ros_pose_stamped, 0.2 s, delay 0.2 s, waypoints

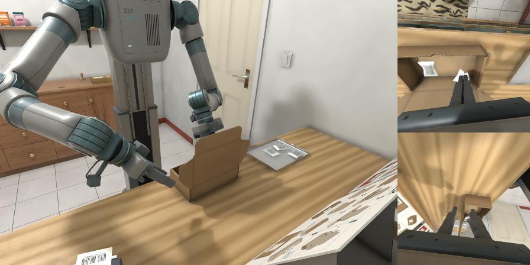R 626 -161 153, -4 67 -74, -100 -6 0, 40. L 548 106 75, 46 9 -88, -19 98 0, 2. Base. Camera 1107 -373 567, -74 50 -45, 55 83 2
right_pose: {position: {x: 0.6264, y: -0.1607, z: 0.1528}, orientation: {x: -0.679, y: 0.641, z: 0.261, w: 0.244}}
right_gripper: {position: 0.0401}
left_pose: {position: {x: 0.5475, y: 0.1060, z: 0.0753}, orientation: {x: -0.093, y: 0.965, z: 0.023, w: 0.242}}
left_gripper: {position: 0.0018}
base: {forward: 0.0000, left: 0.0000, turn_left: 0.000}

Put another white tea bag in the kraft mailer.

right_pose: {position: {x: 0.6266, y: -0.1604, z: 0.1527}, orientation: {x: -0.678, y: 0.643, z: 0.262, w: 0.242}}
left_pose: {position: {x: 0.5517, y: 0.0984, z: 0.0330}, orientation: {x: -0.095, y: 0.965, z: 0.021, w: 0.242}}
left_gripper: {position: 0.0443}
base: {forward: 0.0000, left: 0.0002, turn_left: 0.000}
